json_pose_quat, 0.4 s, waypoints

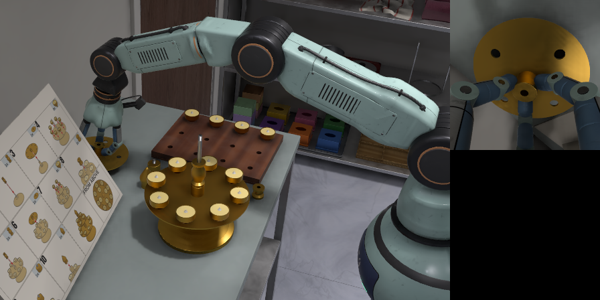R 671 -272 50, 20 -10 -98, -5 99 -11, 21, tips 0 -18 146, 16 11 146, -15 9 146. Base. Camera 394 942 901, -2 -82 -57, -100 -2 6
{"arm": {"position": [0.671, -0.272, 0.050], "rotation": [0.097, -0.033, 0.993, -0.053], "gripper": 0.021, "thumb": [0.000, -0.018, 0.146], "index": [0.016, 0.011, 0.146], "middle": [-0.015, 0.009, 0.146]}, "base": [0.000, 0.000, 0.000]}

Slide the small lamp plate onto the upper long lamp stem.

{"arm": {"position": [0.611, -0.246, 0.134], "gripper": 0.006, "thumb": [0.000, 0.002, 0.135], "index": [-0.009, -0.005, 0.129], "middle": [0.009, -0.005, 0.130]}}
